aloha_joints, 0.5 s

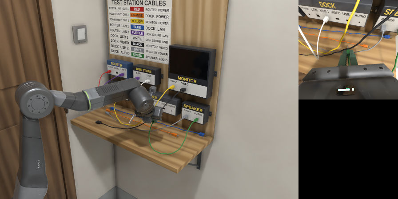R joints 16 20 68 30 58 -45, 634 -130 902, 66 25 -71, 35 -94 0, 10. Torso joints 125. Base. Camera -201 -777 1426, 72 58 -37, 63 -78 0
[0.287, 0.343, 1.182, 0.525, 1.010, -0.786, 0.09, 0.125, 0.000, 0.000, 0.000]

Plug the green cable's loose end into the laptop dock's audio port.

[0.158, 0.447, 1.081, 0.196, 0.842, -0.275, 0.00, 0.125, 0.000, 0.000, 0.000]
